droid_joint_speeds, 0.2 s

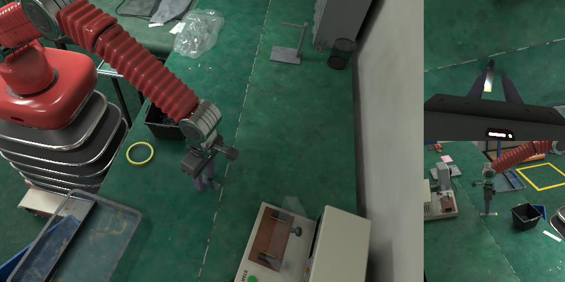R joints 17 55 65 0 60 4, 708 -211 28, 1 0 -100, -36 -93 0, 44. Camera 839 -632 827, -15 57 -81, 97 24 0

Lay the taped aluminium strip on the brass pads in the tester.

[-0.01, 0.00, 0.01, 0.00, -0.01, 0.01, 0.66]
